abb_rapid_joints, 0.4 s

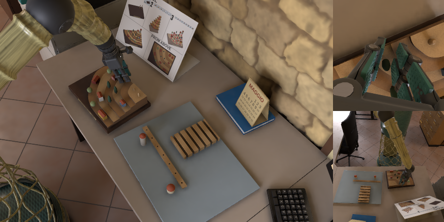R joints 118 -7 31 90 -65 -39 105, 784 78 90, 22 -14 -97, -50 -86 1, 22. Torso joints 650. Base. Camera 427 -886 1217, 30 51 -81, 86 -51 0
MoveAbsJ [117.8,-7.2,30.7,90.4,-65.1,-39.4,105.3], vmax, fine, tool0;
g_MoveTo 22.0;
Set_torso [649.5];
Set_base [0.0,0.0,0.0];

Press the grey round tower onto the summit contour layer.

MoveAbsJ [117.7,-6.9,31.0,90.5,-65.6,-39.7,105.5], vmax, fine, tool0;
Set_base [0.1,0.0,0.0];
